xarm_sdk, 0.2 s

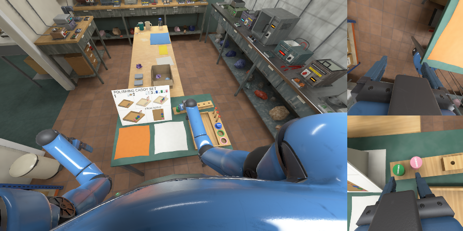R 648 -208 100, 54 4 -84, 7 -100 0, 55. L 410 492 156, 0 0 -100, 0 -100 0, 94. Base. Head -12 57. Camera 99 -15 869, 53 -11 -84, -21 -98 0
right.set_servo_cartesian([648.1, -207.8, 100.2, 180.0, -32.9, 4.2])
right.set_gripper_position(493)
left.set_servo_cartesian([410.2, 492.4, 155.7, -180.0, 0.0, 0.0])
left.set_gripper_position(850)
base.move(0.0, 0.0, 0.0)
head.move(-12.0, 57.1)

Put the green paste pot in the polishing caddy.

right.set_servo_cartesian([662.4, -193.3, 99.7, 179.9, -33.2, 5.3])
left.set_servo_cartesian([409.8, 492.6, 155.9, -180.0, 0.0, 0.0])
base.move(0.0, -0.1, 0.0)
